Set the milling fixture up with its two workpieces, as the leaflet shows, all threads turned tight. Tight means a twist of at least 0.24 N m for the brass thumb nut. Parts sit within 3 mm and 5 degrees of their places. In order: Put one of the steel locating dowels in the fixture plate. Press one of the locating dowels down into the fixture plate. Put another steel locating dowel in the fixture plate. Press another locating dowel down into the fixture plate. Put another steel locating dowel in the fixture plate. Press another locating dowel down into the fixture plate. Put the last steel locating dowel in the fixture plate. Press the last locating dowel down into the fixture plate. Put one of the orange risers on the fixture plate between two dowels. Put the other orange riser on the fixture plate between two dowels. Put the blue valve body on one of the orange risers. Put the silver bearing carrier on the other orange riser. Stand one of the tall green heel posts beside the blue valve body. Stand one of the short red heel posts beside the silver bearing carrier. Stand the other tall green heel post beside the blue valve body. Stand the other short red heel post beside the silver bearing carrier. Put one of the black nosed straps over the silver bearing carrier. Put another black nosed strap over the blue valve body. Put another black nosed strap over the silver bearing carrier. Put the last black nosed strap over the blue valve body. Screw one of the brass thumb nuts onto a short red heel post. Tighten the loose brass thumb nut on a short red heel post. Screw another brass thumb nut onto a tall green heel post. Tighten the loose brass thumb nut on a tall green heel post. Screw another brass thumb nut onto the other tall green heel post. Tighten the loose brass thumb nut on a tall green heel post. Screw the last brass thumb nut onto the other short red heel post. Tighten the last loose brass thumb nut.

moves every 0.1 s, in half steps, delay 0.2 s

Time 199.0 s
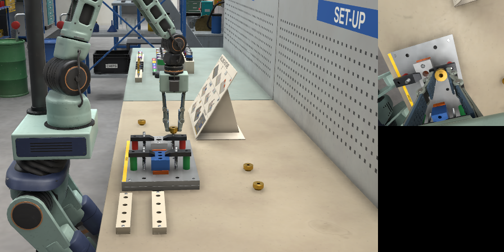C516 R489620677500600501600500507030e437485649

hold
R500500500
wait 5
R502500499500544500500
R502500499500588500500
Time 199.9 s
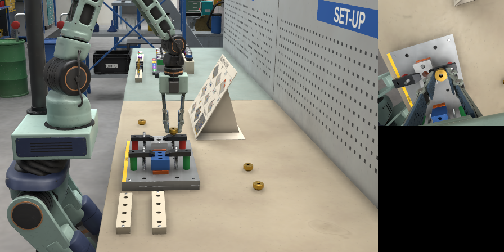C516 R489621677500600501600500507030e438485649

R502500499498602501500
R500500500498604501500
R500500500500604500500
R500500500500606500500
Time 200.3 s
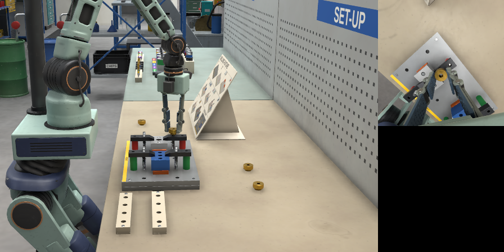C516 R489621677500600501590500456030e437485651

R500500500500606500500e488504521
R500500500500606500500
R500500500500604500500
R500500500500604500500
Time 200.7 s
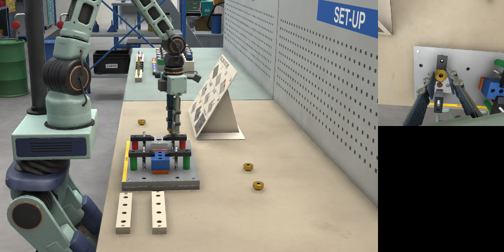C516 R489621677500600501531501405030e434485655

R500500500500606500500
R500500500501604502500e486508527
R500500500501604502500
R500500500498604501500
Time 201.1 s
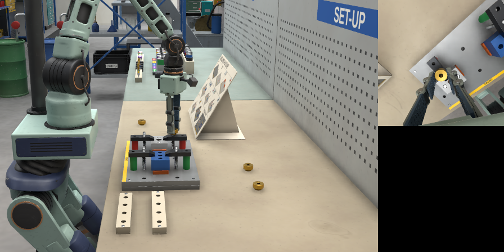C516 R489621677500600501463501407030e432486659

R501500502498604501500
R501500502498604501500
R500500500498606501500
R500500500500604500500
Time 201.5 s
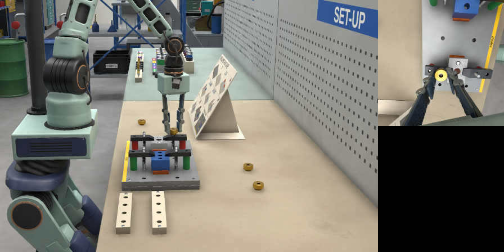C516 R489621677500600501405500470030e429488665

R500500500500606500500e480518541
R500500500500606500500
R500500500498604501500
R500500500498604501500
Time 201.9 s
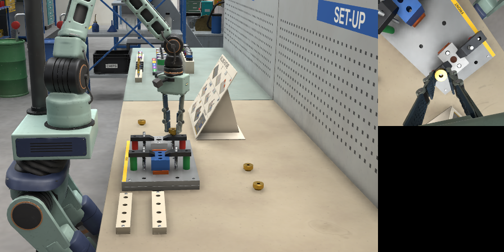C516 R489621677500600501412500548030e425491672

R500500500498606501500
R500500500498598501500e476538552
R500500500498562501500
hold
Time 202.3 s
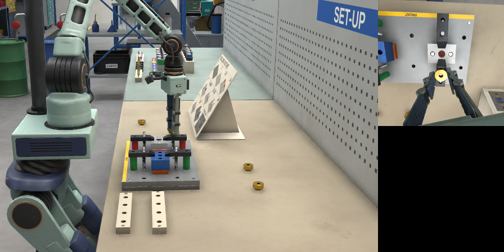C516 R489621677500600501472499596030e421496682

R500500500499502498500e495506507
hold
R500500500500500500500
R502500499501498502511
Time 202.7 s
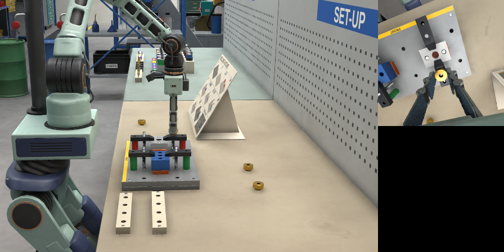C516 R489621677500600501499499600030e418500687

R500500500500490500500
R500500500500476500500
R500500500500450500500
R500500500500426500500
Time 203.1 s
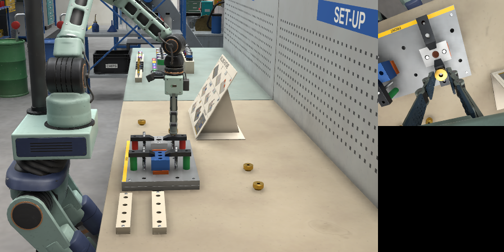C516 R489621677500600501496499600038e418500687

R500500500502406499500
R500500500502396499500
R500500500500390500500
R500500500500392500500
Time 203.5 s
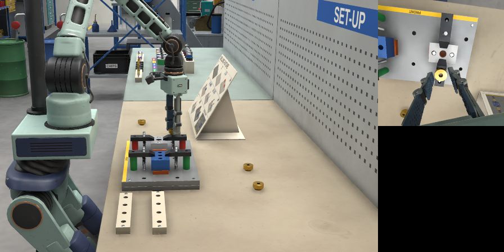C516 R489621677500600501447499585041e421495680

R500500500502392499500
R500500500502390499500e516484465
R500500500500392500500
R500500500500390500500
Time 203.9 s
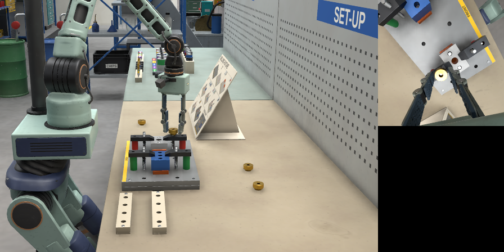C516 R489622677500600501402500517041e426490670

R500498500502390499500
R500498500502390499500
R500500500500390500500
R500500500500390500500
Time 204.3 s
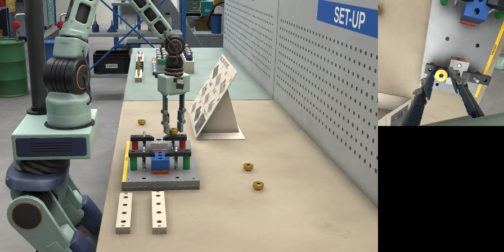C516 R489621677500600501421500439041e430488663

R500500500500392500500
R500500500500390500500
R500500500502392499500e508496485
R500500500502392499500
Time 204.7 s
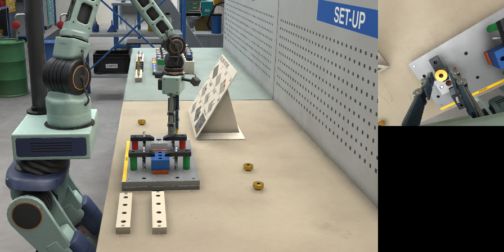C516 R489621677500600501493500400041e433486657

R500500500500388500500
R500500500500390500500
R500500500500390500500
R500500500500390500500
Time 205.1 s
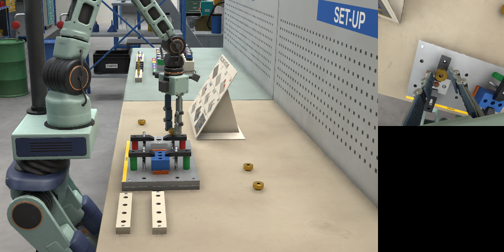C516 R489621677500600501569501428041e436485654

R500500500500392500500
R500500500502392499500
R500500500502392499500
R500500500499390498500
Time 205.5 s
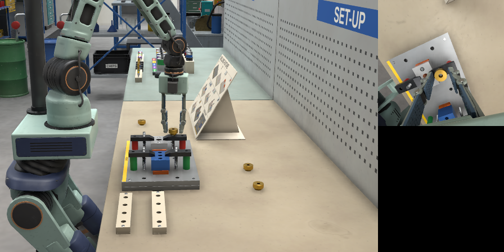C516 R489621677500600500600500503041e438485650

R500500500499390498500e505500491
R500500500500390500500
R500500500500392500500
R500500500500400500500
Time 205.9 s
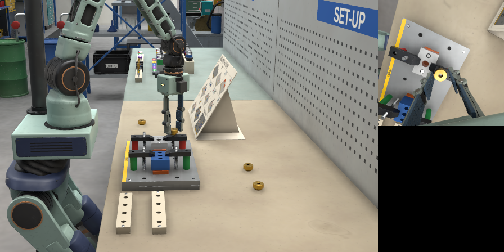C516 R489621677500600500565499576041e440485646

R500500500500436500500
R500500500500478500500
R500500500500496500500
hold
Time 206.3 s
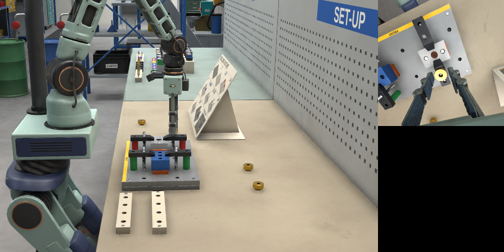C516 R489621677500600500503500600041e442485644

R500500500500502500485
R500500500500512500500
R500500500500526500500
R500500500500550500500
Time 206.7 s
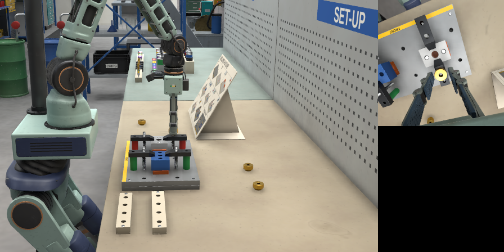C516 R489621677500600500501500600041e442485644

R500502500500574500500
R500502500500594500500
R500502500500606500495e489500519
R501502502500610500500
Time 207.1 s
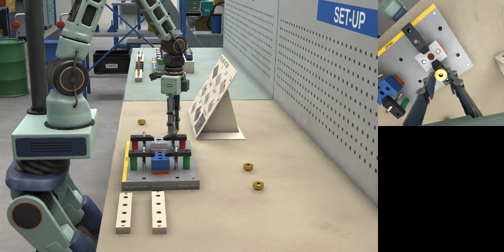C516 R489621677500600500536500593031e441485645

R501502502500610500500
R501502502500610500500
R501502502500610500500
R501502502500610500500
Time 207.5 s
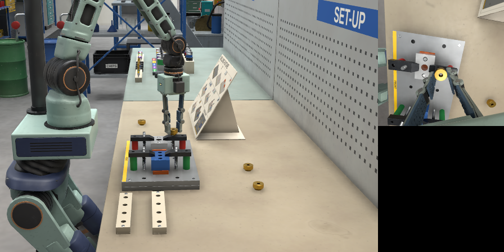C516 R489621677500600500593500537031e439485648

R501502502500608500500e487502520
R501502502500610500500
R501502502500610500500
R503502501500612500500
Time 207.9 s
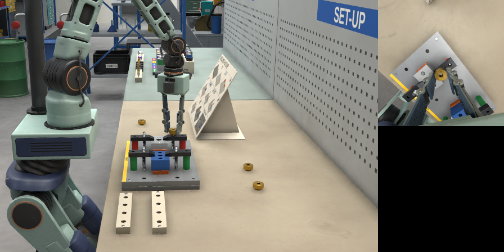C516 R489622677500600500590500457031e437485652

R503502501500612500500
R503502501500610500500e487504524
R501502502500610500500
R500502500500608500500
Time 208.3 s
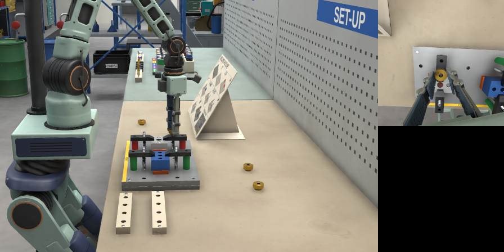C516 R489622677500600501528501404030e435486656

R500502500500610500500
R500502500498612501500
R500502500498608501500e484510535
R500502500500610500500
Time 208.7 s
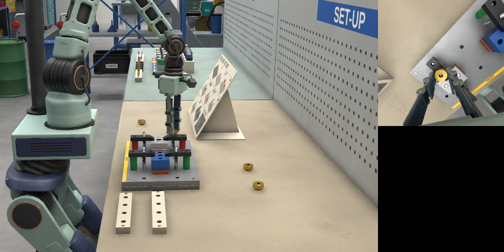C516 R489622677500600501447501415030e432487660

R500502500500610500500
R500502500498612501500
R500502500498610501500e479520544
R500502500499610503500
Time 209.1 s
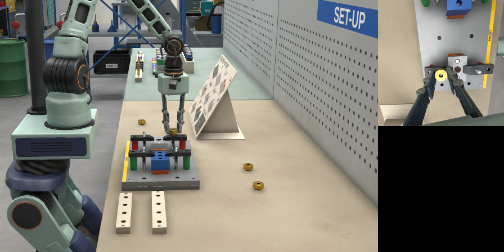C516 R489622677500600501402501482030e428489667

R500502500501610502500
R500502500500610500500
R500502500498608501500
R500502500498610501500
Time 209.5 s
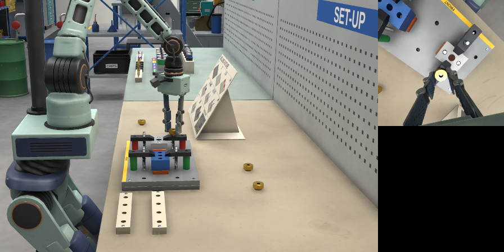C516 R489622677500600501421499561030e424493676

R500502500498602501500e478538551
R500502500498566501500
hold
hold
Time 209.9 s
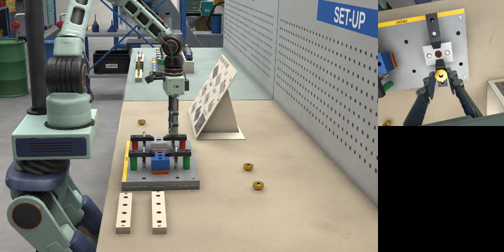C516 R489622677500600501490499599030e419499685

hold
R500500500500488500511
R500500500500474500500
R500502500500450500500
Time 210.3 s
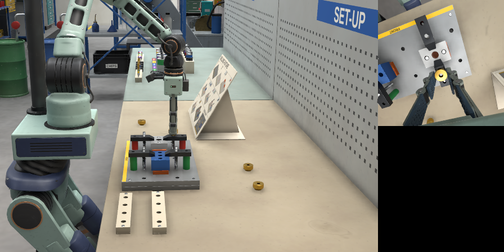C516 R489622677500600501500499600030e418501687

R500502500500426500500
R502500499500406500500
R500498500500396500500
R500498500502388499500
